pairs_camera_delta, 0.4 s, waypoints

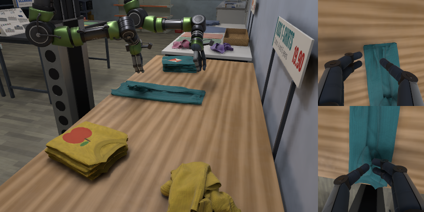R -93 -186 1192, 17 83 52, -10 54 -83, 6, tips 0 -12 145, 12 11 146, -12 11 146. L 212 -195 1213, 16 98 16, -46 21 -86, 40, tips 0 29 145, 12 -28 147, -12 -28 146. Base. Camera 504, 0 -89 -45

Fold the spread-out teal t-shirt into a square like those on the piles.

R: position x=+0 y=+27 z=+13 grip=+1 thumb thumb_x=+0 thumb_y=+0 thumb_z=+0 index index_x=+0 index_y=+0 index_z=+0 middle middle_x=+0 middle_y=+1 middle_z=+0 | L: position x=+0 y=+27 z=+14 grip=+1 thumb thumb_x=+0 thumb_y=+0 thumb_z=+0 index index_x=+0 index_y=-1 index_z=+0 middle middle_x=+0 middle_y=+0 middle_z=+0 | base forward=+0 left=+0 turn_left=+0.0
